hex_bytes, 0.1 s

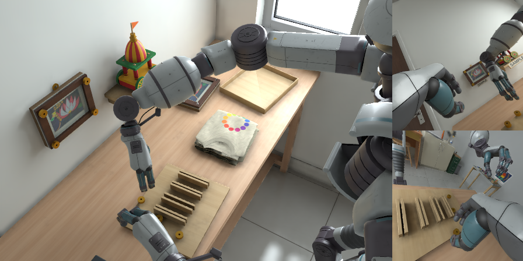R -182 1011 789, 2 100 0, 21 0 -98, 38, tips 21 29 153, 34 87 155, 9 87 154. L -172 865 517, -56 64 53, 46 77 -44, 24, tips 21 -35 153, 30 -80 155, 6 -80 155. Base. Camera 1112, -1 71 71, 100 1 0

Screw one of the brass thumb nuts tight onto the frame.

7858738547FF7FF827ACA800800800800800800800800800800800800800800800CB9800800800800800800800800800800800800
